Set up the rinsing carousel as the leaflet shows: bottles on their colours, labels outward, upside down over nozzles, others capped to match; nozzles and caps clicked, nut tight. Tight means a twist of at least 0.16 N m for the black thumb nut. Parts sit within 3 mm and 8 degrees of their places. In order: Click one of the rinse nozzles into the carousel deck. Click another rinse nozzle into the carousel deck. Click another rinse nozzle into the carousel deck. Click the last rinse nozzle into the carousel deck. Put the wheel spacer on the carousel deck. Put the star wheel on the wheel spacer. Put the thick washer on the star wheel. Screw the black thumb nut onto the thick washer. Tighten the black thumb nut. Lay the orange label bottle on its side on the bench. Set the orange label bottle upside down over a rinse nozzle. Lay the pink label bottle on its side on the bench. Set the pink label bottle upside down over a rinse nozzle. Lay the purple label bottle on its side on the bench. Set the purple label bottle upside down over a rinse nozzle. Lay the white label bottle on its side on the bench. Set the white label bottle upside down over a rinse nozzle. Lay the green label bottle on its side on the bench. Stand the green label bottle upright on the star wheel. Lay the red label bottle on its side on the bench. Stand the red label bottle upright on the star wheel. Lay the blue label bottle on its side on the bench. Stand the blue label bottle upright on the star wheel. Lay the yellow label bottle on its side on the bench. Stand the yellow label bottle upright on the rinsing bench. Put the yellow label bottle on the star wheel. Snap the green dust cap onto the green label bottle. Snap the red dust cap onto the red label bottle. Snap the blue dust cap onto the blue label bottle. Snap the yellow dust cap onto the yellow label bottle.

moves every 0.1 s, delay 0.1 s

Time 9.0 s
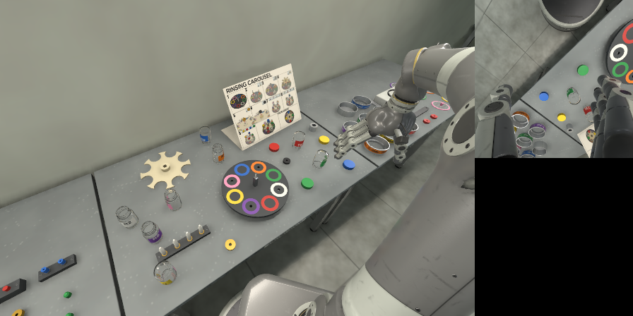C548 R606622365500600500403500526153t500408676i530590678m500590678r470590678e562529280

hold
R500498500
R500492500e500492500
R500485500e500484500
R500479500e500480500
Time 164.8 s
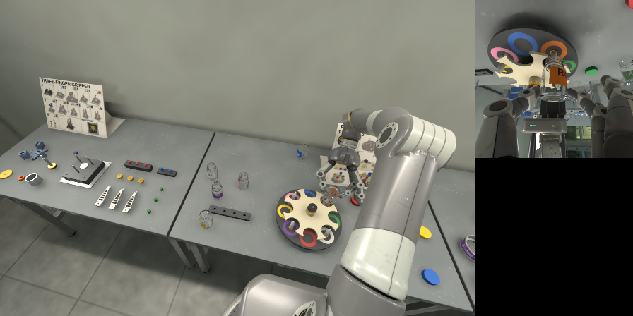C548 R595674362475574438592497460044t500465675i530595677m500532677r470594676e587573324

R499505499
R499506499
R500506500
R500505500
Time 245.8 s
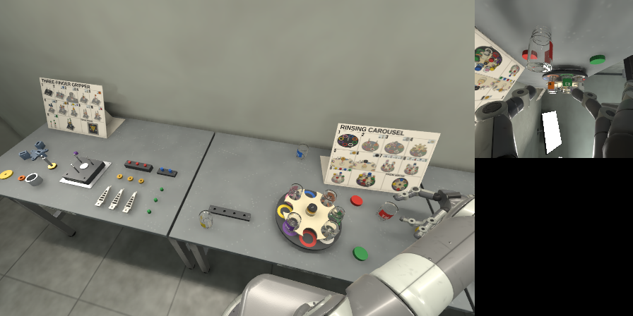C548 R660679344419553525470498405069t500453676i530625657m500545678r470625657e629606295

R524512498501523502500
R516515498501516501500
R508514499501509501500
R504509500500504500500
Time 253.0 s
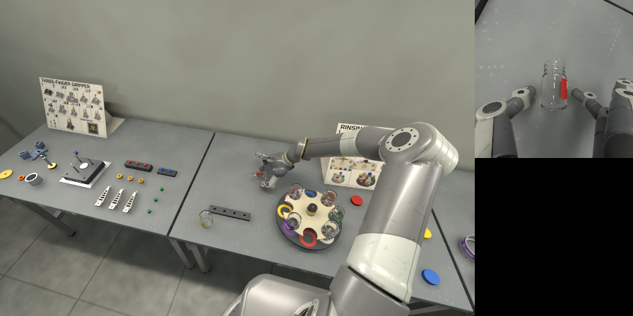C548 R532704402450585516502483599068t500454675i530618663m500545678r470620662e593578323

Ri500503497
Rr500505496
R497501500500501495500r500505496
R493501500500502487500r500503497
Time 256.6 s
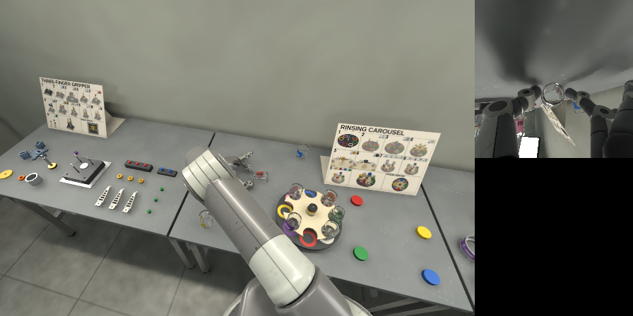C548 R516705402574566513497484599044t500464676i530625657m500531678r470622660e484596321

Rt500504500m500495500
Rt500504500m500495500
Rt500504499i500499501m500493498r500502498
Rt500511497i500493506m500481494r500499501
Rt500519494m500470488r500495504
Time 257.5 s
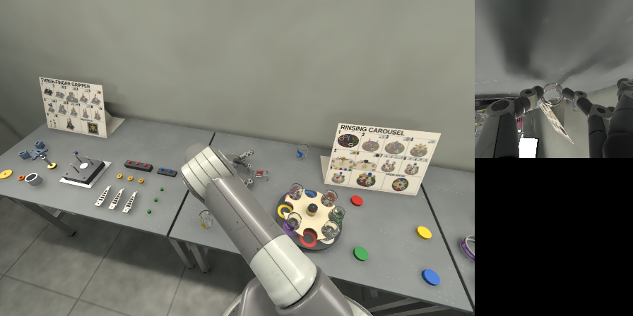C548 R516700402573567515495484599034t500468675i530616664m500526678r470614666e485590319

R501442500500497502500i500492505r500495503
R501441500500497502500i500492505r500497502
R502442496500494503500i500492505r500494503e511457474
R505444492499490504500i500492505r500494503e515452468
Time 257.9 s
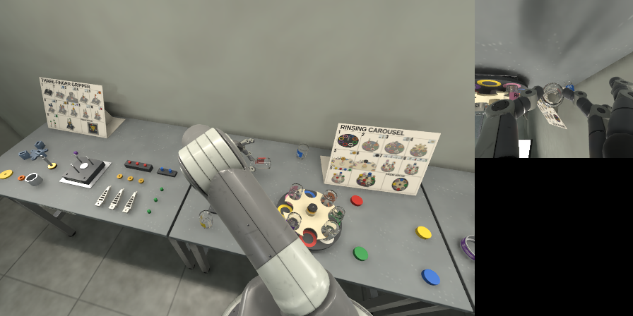C548 R516676402569570520489483598034t500469675i530606670m500526678r470607670e489570311

R510453487498486507500i500493504r500496502e522449464
R515468482497482509500r500496502e528450461
R518482477496478511500r500495502e535453460
R519489473494474513500e543456461
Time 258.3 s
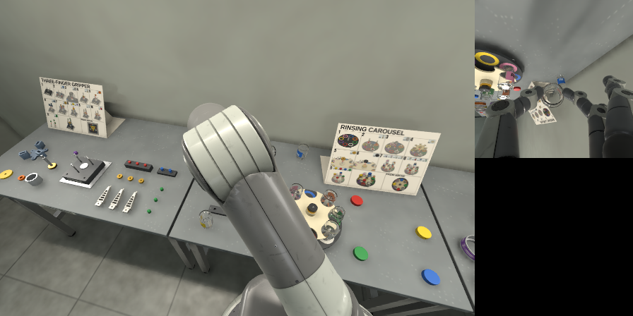C548 R519656397556577532469483594034t500469675i530598675m500526678r470602673e499548295

R520493473493474513500e549463468
R519496477493477510500i500499500r500497501
R516499480493479508500
R514499482492481507500
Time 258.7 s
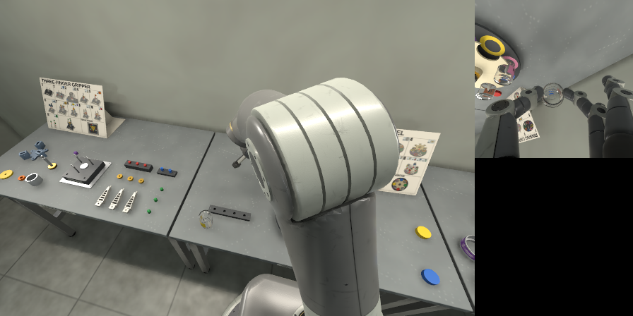C548 R527653386527588540439483577034t500469675i530597676m500526678r470596676e519532281

R514499483492482507500i500498500
R513499485492483506500
R512499486491483505500
R512500485491483505500
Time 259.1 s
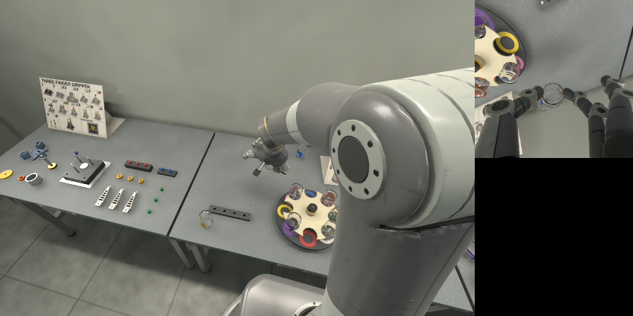C548 R532653378507593535420484558034t500469675i530595676m500526678r470595676e535527277

R513500484490482504500
R513499483489480504500
R514500481488477504500
R517501478485473502500
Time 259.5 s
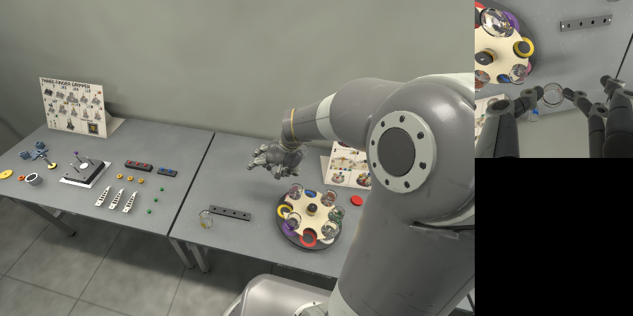C548 R537653370493597522408486535034t500469675i530594676m500526678r470595676e542526276

R520500475483470501500
R520500472482467499500
R521501471481466496500
R520501471481466493500
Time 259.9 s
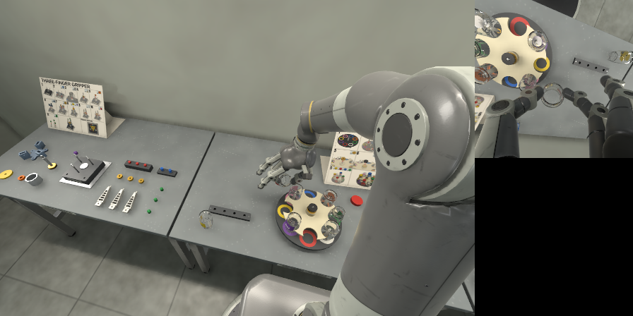C548 R546653358489599495401488493034t500469675i530594676m500526678r470595676e545528281

R519501471483465491500
R519501469484465489500
R518500468485465487500
R518501468487464485500
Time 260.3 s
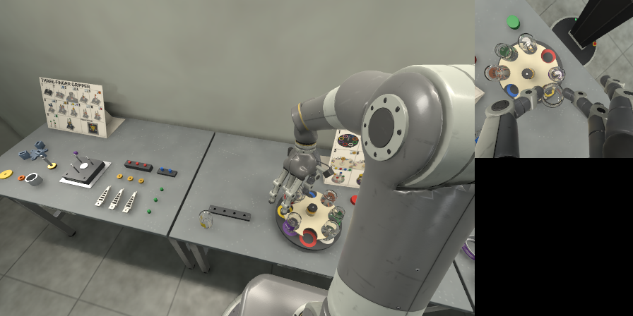C548 R555653344511595470417492445034t500469675i530594676m500526678r470595676e544529285

R518503468490465483500
R517506469492466483500
R514513474494468484500
R509525483497475487500e485503505
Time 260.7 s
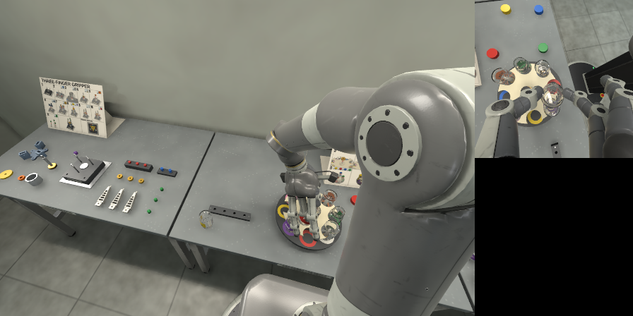C548 R564654330548583472456496410034t500469675i530594676m500526678r470595676e540527279

R504532491499483490500
R501529497499492494500
R500521499500497498500
R500512500500499500500
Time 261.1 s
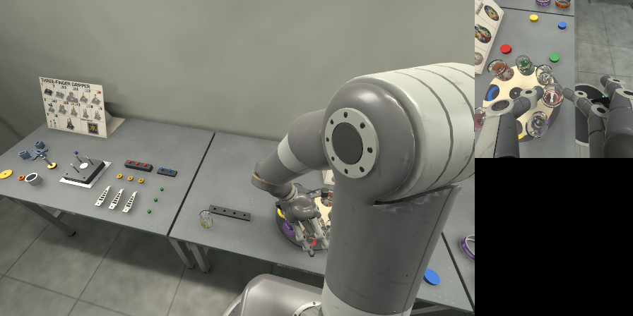C548 R567666325565574486481497402034t500469675i530594676m500526678r470595676e534530285

R500504500
hold
R500500500
hold
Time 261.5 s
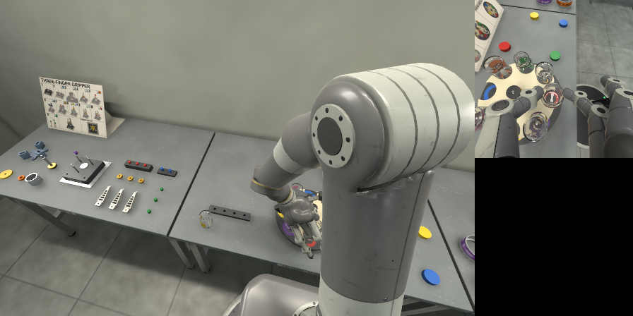C548 R567669325566574486482497402034t500469675i530594676m500526678r470595676e533531288

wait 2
R500501500
R501502499
R501503499
R501504499
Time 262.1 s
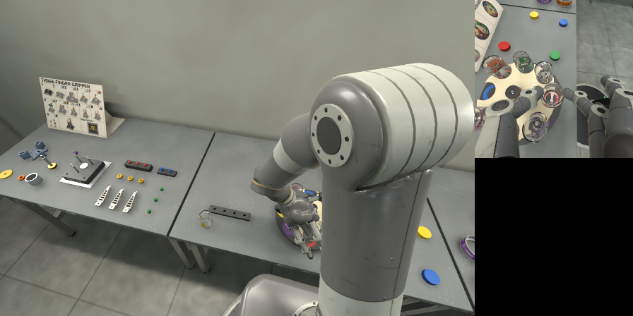C548 R567670325566574486482497402034t500469675i530594676m500526678r470595676e533531289

R500505500
R500505500
R500505500
R500506500
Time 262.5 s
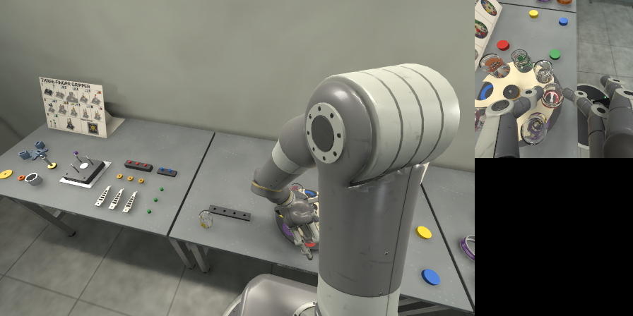C548 R567672324566574486482497402034t500469675i530594676m500526678r470595676e533533291

R500506501
R500505501
R500505500
R500505500
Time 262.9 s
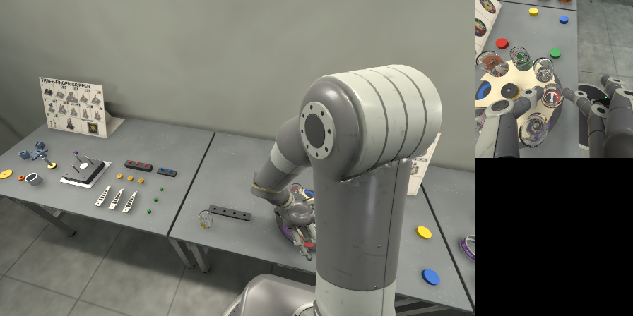C548 R567675325566574486482497402034t500469675i530594676m500526678r470595676e532534293

R500505501
R500505501
R501505500
R501506500
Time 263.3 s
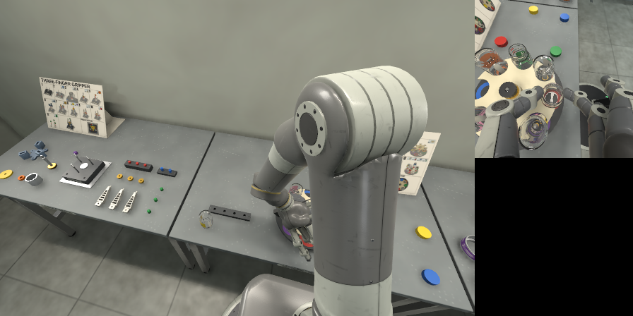C548 R567677325566574486482497402034t500469675i530594676m500526678r470595676e531535296

R500506500
R500505500
R500505500
R500505500
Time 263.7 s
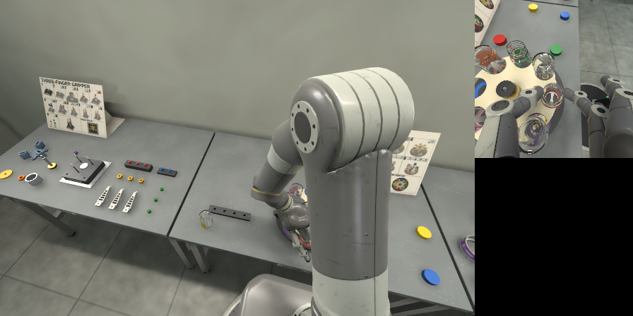C548 R567680325566574486482497402034t500469675i530594676m500526678r470595676e530537298

hold
hold
R500500500
hold
hold
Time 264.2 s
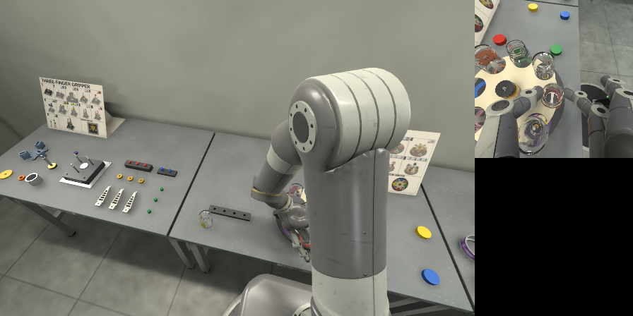C548 R567680325566574486482498402034t500469675i530594676m500526678r470595676e530537298

hold
R500500500
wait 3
Rt500519494m500471488
Rt500509498m500486496
Rt500499500m500500501
Rt500498500m500502500
Rt500497500m500502500
Rt500496500m500503499
Rt500490500i500511495m500511499r500511494
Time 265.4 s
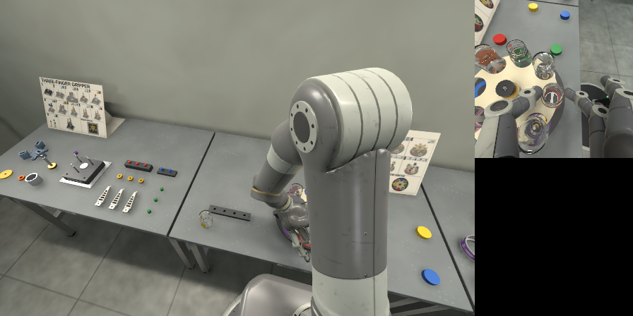C548 R567680325566574486482497402040t500466675i530594676m500529678r470595676e530537298

Rt500485500i500520489m500517500r500520489
Rt500489500i500517490m500514500r500520489
Ri500516489r500515490
Ri500512492r500512491
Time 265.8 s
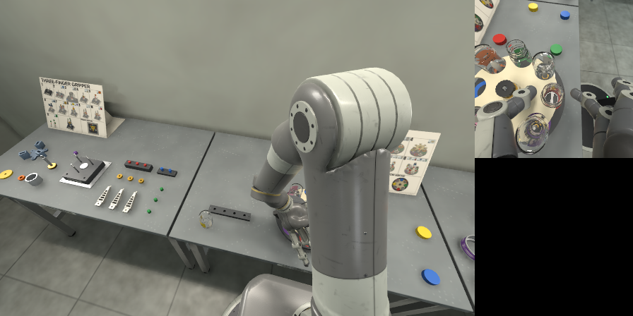C548 R567680325566574486482497402067t500454676i530611667m500544678r470613666e530537298

Rr500509493
Ri500507495r500507495
R500491500500501501500
R501478501501502502500r500501499
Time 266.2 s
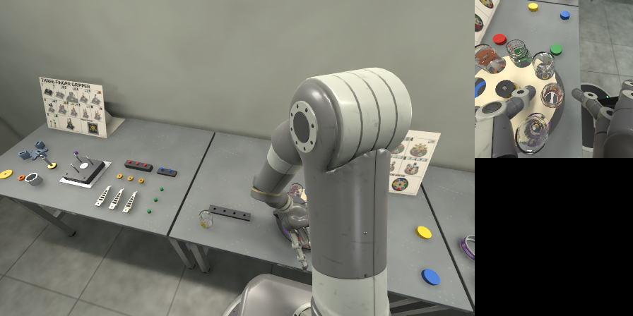C548 R567679325565574486482497402069t500453675i530623658m500545678r470624658e530537298

R504470512502506505500
R507470528502511508500
R509479544502514511500i500502498r500502498
R511490554504516513500
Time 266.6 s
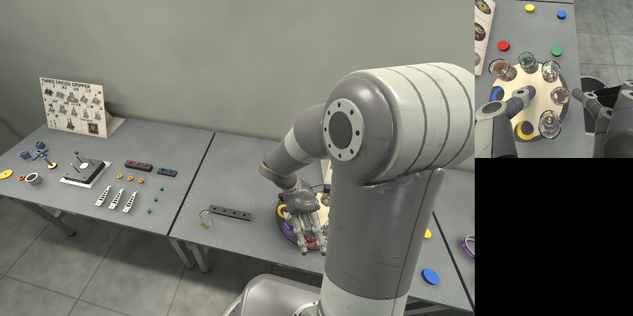C548 R569667334556581481471498404069t500453675i530623658m500545678r470623658e537531290

R513498557505517513500
R514500557506518513500
R513501557508517513500
R513501557509517512500
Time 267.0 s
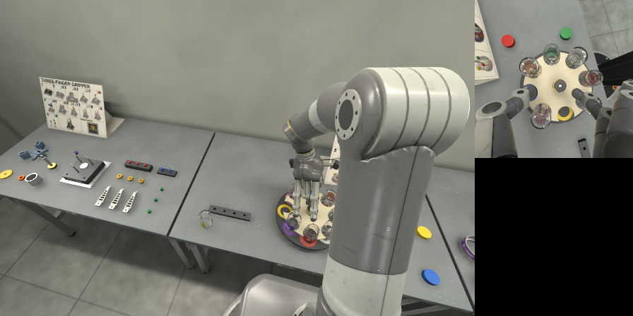C548 R574666358533591475447496415069t500453675i530623659m500545678r470623659e545536300

R513502557510517512500
R512502557511517511500
R512502556511517510500
R511502556512517510500
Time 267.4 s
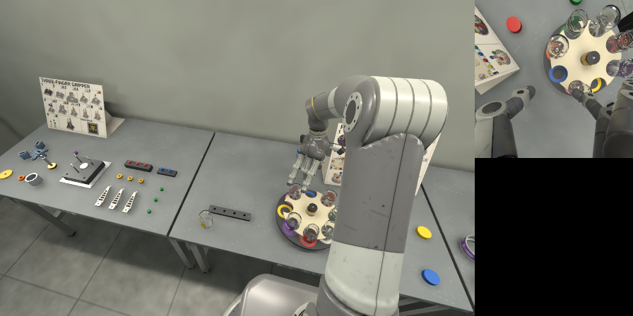C548 R578667383511598483427496432069t500453675i530623659m500545678r470623659e555546311

R512502556513517509500e517522518
R512502556514517508500
R511502556514517507500
R511503555514517506500
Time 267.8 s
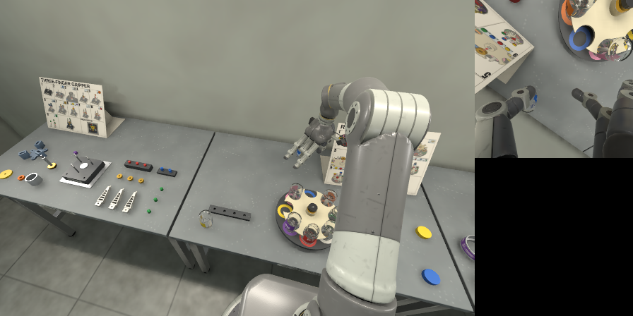C548 R584667409496600500412496453069t500453675i530623659m500545678r470623659e563556321

R510505553515517505500
R508507550514516504500
R506510536511511503500
R503514520507506502500
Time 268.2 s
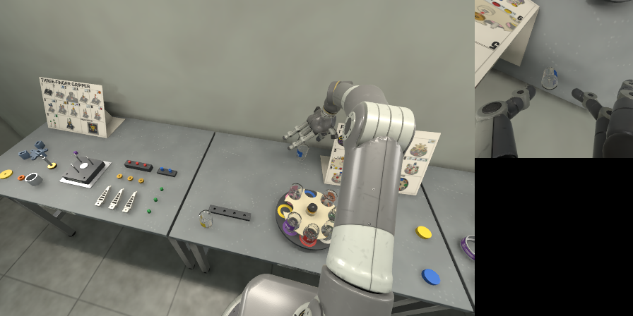C548 R588669431491598520403497475069t500453675i530623659m500545678r470623659e568567328

R501511508
R500507503502501500500
hold
hold
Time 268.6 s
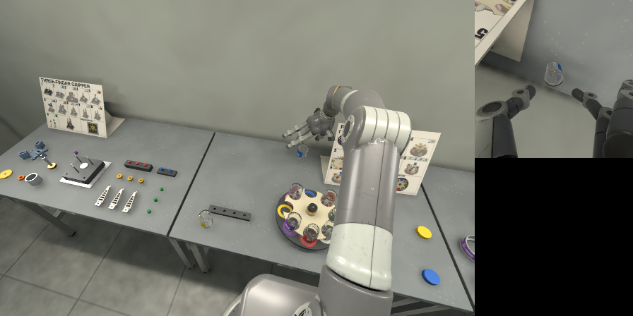C548 R589673435491597524402496479069t500453675i530623659m500545678r470623659e570571329

hold
hold
R498518503t500505500i500502498m500495500r500502498
R496535506
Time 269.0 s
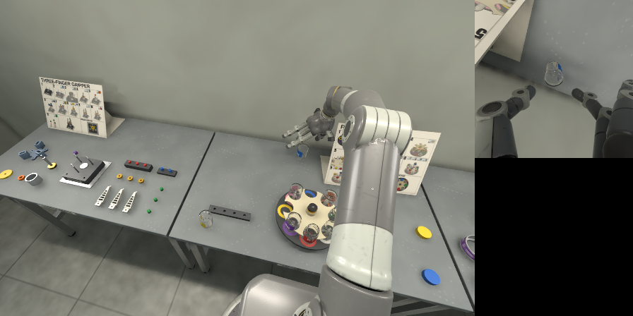C548 R589673435491596525402497478069t500453675i530623659m500545678r470623659e570570329

R495540507m500495500
R496532507t500505500m500495500
R498521504t500505500m500495500
R499513503m500495500
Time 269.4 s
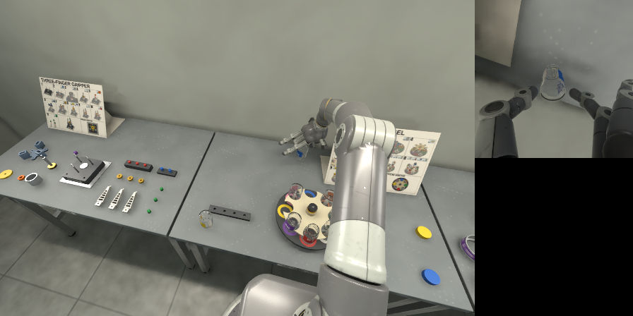C548 R587689438491597524402496478058t500458676i530622659m500539678r470622660e570580334

Rt500505500m500495500
Rt500505500m500495500
Rm500495500
R500500500t500500501m500499500
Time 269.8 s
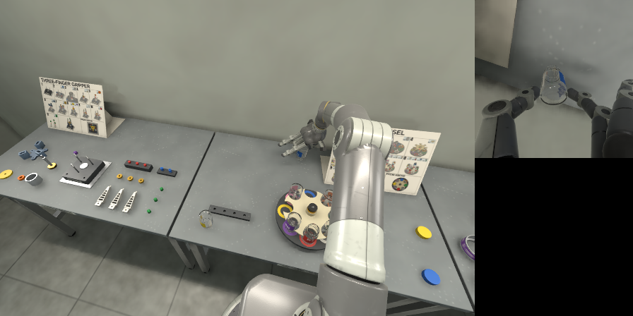C548 R587691439491597525402497478049t500463676i530622659m500535678r470622660e571582335

Rt500502500i500502498m500495499r500502498
R499499499499501500500t500506499i500498502m500490498r500498501
R495492498496504500500t500508498i500494505m500488497r500494505
R489485495492509500500t500508498i500491507r500492506
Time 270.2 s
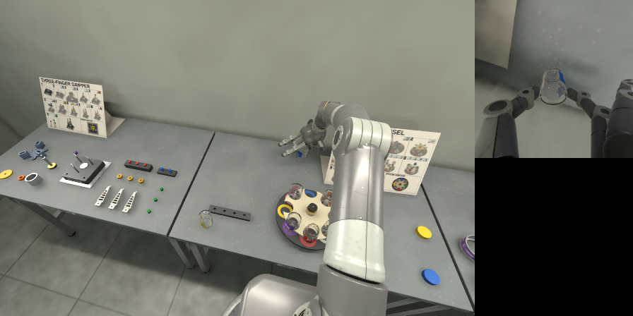C548 R586691438491597523402496480047t500463676i530620661m500533678r470619662e570582335

R478487488485516501500t500510498i500491507m500488497r500494505
R466495481479522503500t500509498i500494504r500495503
R461501479477524505500i500497502r500498501
R460503477476525507500r500498501
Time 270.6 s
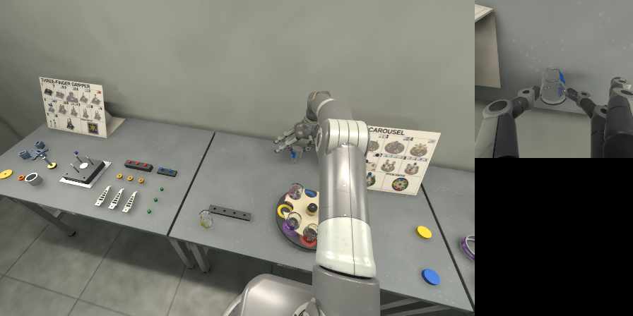C548 R575687432491600502401491508046t500464676i530609669m500533678r470609669e562585338

R460504475476526510500i500496502r500494503
R458505474477528513500
R458506473478529516500i500496502r500494504
R459506472480529518500i500495503r500494503e506506501
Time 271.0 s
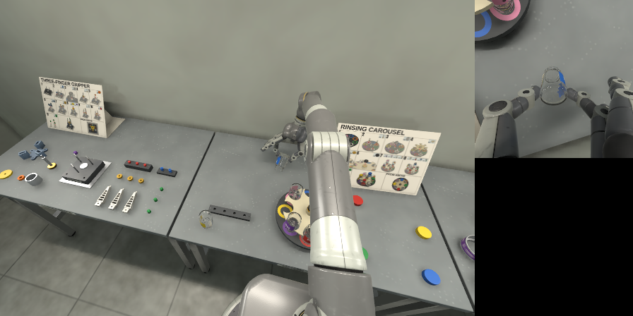C548 R556688421471593477415486551046t500464676i530605671m500533678r470603672e558598343

R461506473482528519500i500494503
R464507475485526518500r500498501
R475510481490519514500r500497501
R487513489494512509500i500497501r500497501
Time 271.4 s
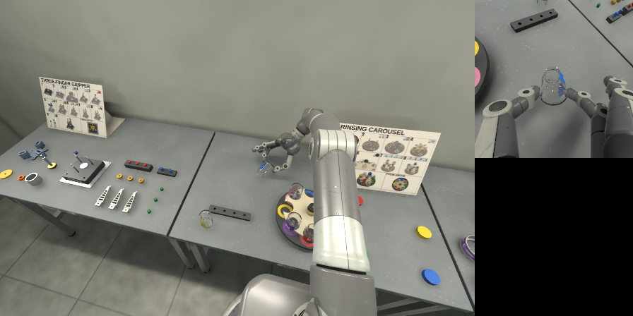C548 R539691410439575474446484583046t500464676i530599675m500533678r470599675e561596342

R499514498497506505500
R509515504i500497501r500498501
R514515507
R513517507
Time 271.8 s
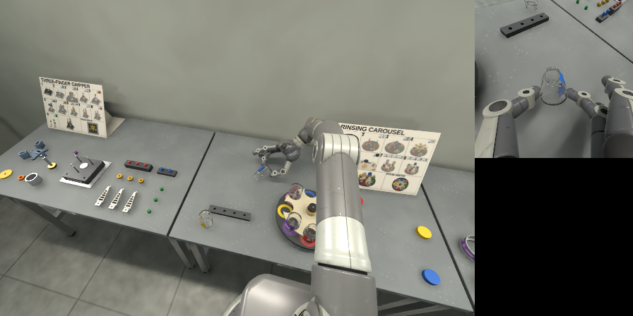C548 R541698410432570477454484587046t500464676i530596676m500533678r470595676e565602343

R511518506
R509516505
R505509503
R501503501
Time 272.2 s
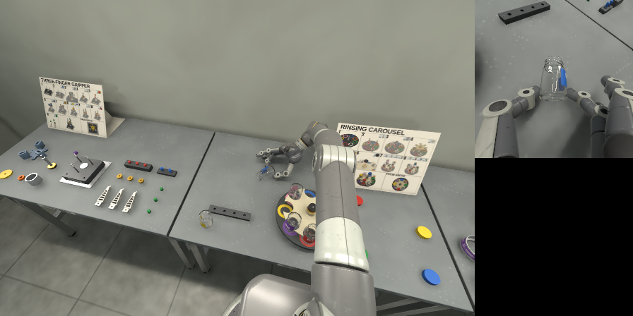C548 R544704412432570476454484587046t500464676i530595676m500533678r470595676e567611343

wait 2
Rt500504499m500494499
Rt500499500m500499500
Rt500498500m500501500
Rt500497500m500503500
Rt500496500m500504500
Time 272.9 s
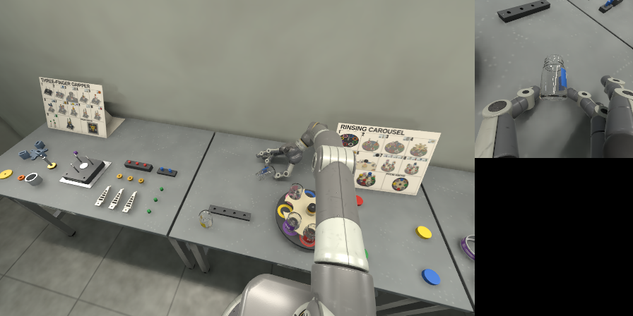C548 R544705412432570477454484587049t500462676i530595676m500534678r470595676e568612343

Rt500492500i500508496m500509500r500508496
Rt500492500i500518490m500509500r500517491
Rt500494500i500520488r500519489
Ri500518488r500516489
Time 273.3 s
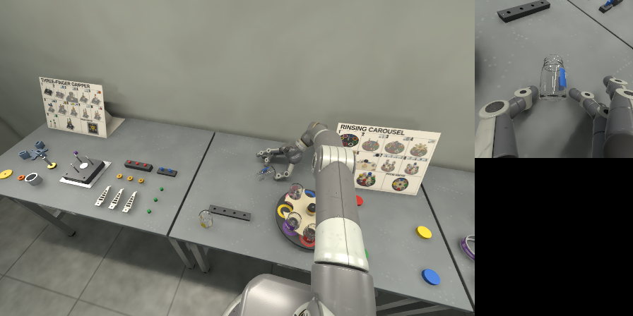C548 R544705412432570477454484587062t500456676i530602673m500541678r470602673e568612343

Ri500513490r500512491
Ri500509493r500511491
Ri500506495
hold
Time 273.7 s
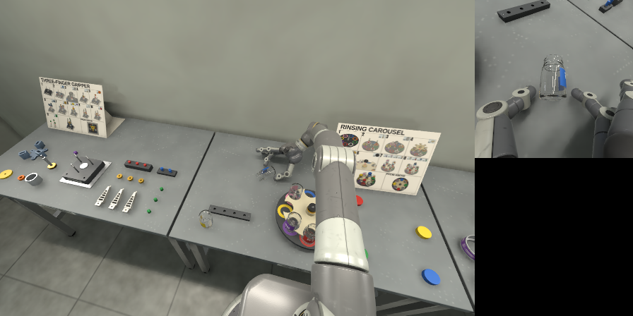C548 R544705412432570477454484587068t500454676i530621660m500544678r470620661e568612343

Rr500502498
hold
R498499499502500497500
R495498497506501491500
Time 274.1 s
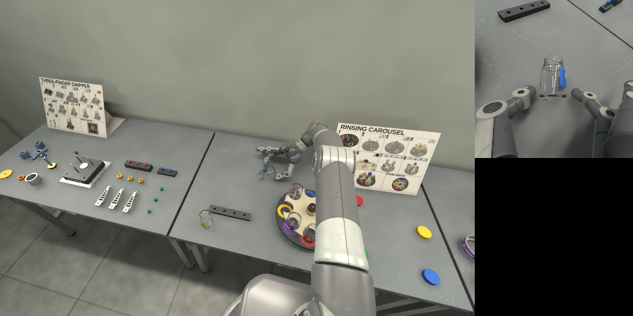C548 R544705412433570477454484587068t500454676i530624657m500544678r470624657e567612343

R492497495509502486500
R491496494510502483500
R491497494511502482500
R490497494512503480500e457448484
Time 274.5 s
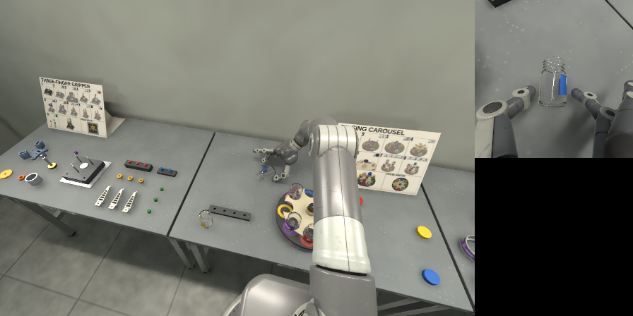C548 R541704411448585489453482586068t500454676i530624657m500544678r470624657e559591341

R489497493512504478500
R488497493512504477500
R488498493513503476500
R488498493513503476500
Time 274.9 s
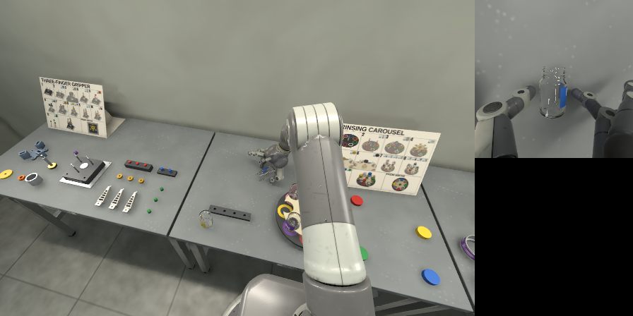C548 R537704408478597508452482586068t500454676i530624657m500544678r470624657e540571333

R488499493512503478500e444486477
R489501494511503480500e444496479
R490501495511503482500e442505479
R490502495510502482500e439513478
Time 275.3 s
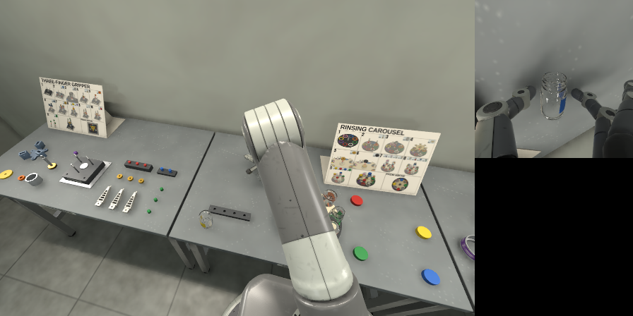C548 R533704405509596526451482585068t500454676i530624657m500544678r470624657e516564323

R490502496509502482500e435522476
R490503497509503482500e432531473
R491504496510503482500e432540469
R491504495510502482500
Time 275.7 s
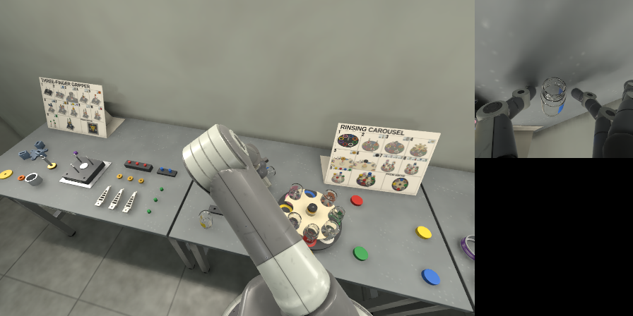C548 R530704403533587537450482585068t500454676i530624657m500544678r470624657e491571313

R491503496509502482500
R490503497509503482500
R491502498508502485500
R495501499505500491500
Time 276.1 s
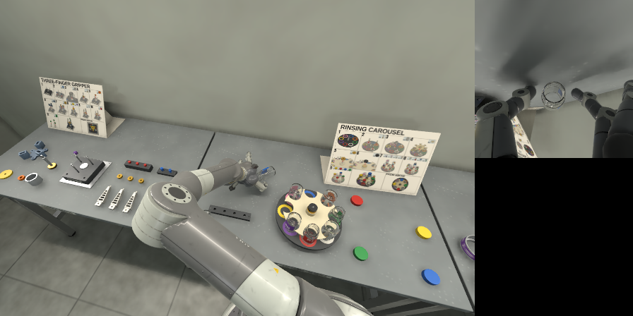C548 R527705402554570546449483585068t500454676i530624657m500544678r470624657e465594297

R499501500502500496500
hold
hold
Rt500505500m500495500
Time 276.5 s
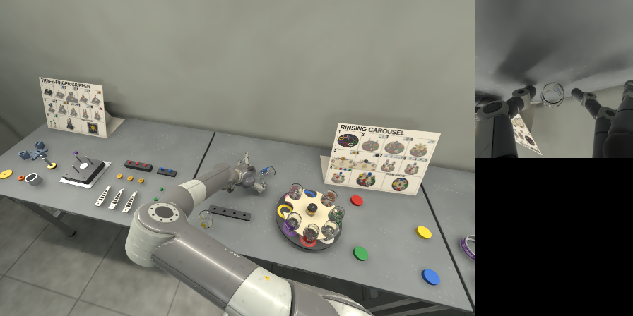C548 R526705402558566548449483584068t500454676i530624657m500544678r470624657e459603292

hold
Rt500505500m500495500
Rt500505500m500495500
Rt500505500m500495500
Rt500505500m500495500
